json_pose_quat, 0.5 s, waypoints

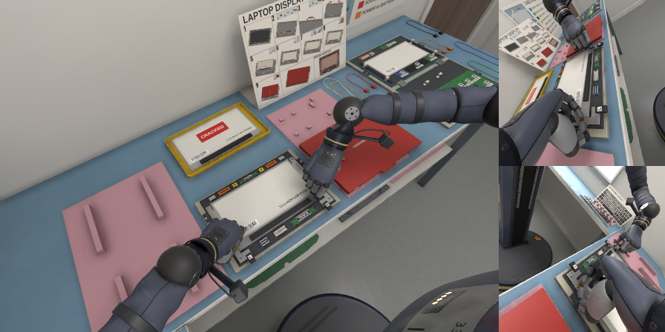R 413 -152 3, -2 5 -100, -37 93 6, 1, tips 17 35 106, 19 56 108, 7 44 70, -10 40 63, -21 39 57. L 422 124 3, 2 -5 -100, -43 90 -5, 0, tips 18 -35 106, 18 -57 108, 6 -43 70, -10 -40 62, -21 -39 56. Base. Camera 216 185 634, 50 -30 -82, -57 -82 -5
{"right": {"position": [0.413, -0.152, 0.003], "rotation": [0.005, 0.189, -0.981, -0.028], "gripper": 0.001, "thumb": [0.017, 0.035, 0.106], "index": [0.019, 0.056, 0.108], "middle": [0.007, 0.044, 0.070], "ring": [-0.010, 0.040, 0.063], "little": [-0.021, 0.039, 0.057]}, "left": {"position": [0.422, 0.124, 0.003], "rotation": [0.006, -0.221, 0.975, -0.025], "gripper": 0.000, "thumb": [0.018, -0.035, 0.106], "index": [0.018, -0.057, 0.108], "middle": [0.006, -0.043, 0.070], "ring": [-0.010, -0.040, 0.062], "little": [-0.021, -0.039, 0.056]}, "base": [0.000, 0.000, 0.000]}

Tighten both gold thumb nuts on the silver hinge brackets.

{"right": {"position": [0.414, -0.154, 0.002], "rotation": [-0.003, -0.164, -0.986, -0.028], "gripper": 0.000, "thumb": [0.018, 0.039, 0.104], "index": [0.019, 0.054, 0.106], "ring": [-0.010, 0.040, 0.062], "little": [-0.021, 0.040, 0.056]}, "left": {"position": [0.422, 0.122, 0.003], "rotation": [-0.003, 0.127, 0.991, -0.032], "thumb": [0.019, -0.047, 0.100], "index": [0.021, -0.045, 0.102], "middle": [0.006, -0.043, 0.065], "ring": [-0.010, -0.041, 0.058], "little": [-0.021, -0.040, 0.053]}}
